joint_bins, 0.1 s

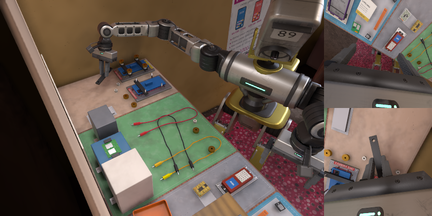R joints 85 107 -76 77 99 -85 -41, 284 -662 93, 30 4 -95, 21 -98 3, 18. L joints 126 48 -97 106 -62 102 -120, 381 199 218, 0 0 -100, 0 -100 0, 110. Torso joints 281. Base. Camera 840 138 794, -55 -43 -71, -62 79 -1

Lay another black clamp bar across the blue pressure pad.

129 141 126 145 135 124 114 1 128 128 128 128 128 128 128 255 128 128 128 128
